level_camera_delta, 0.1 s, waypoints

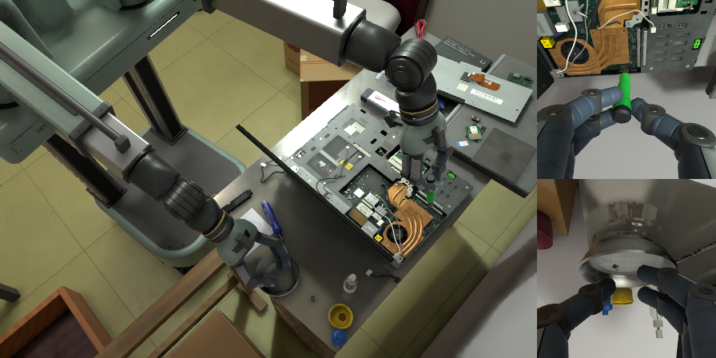R -60 792 219, 61 71 -36, 50 1 87, 20, tips 0 -19 146, 12 18 147, -12 18 147. L 244 686 363, 29 90 -33, 81 -4 59, 6, tips 0 11 145, 12 -12 146, -12 -13 146. Camera 828, -8 87 48, 100 10 0

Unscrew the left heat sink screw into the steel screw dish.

R500500500t500500500i500500500m500500500 L500502498509543492494t500485493i500510496m500515494
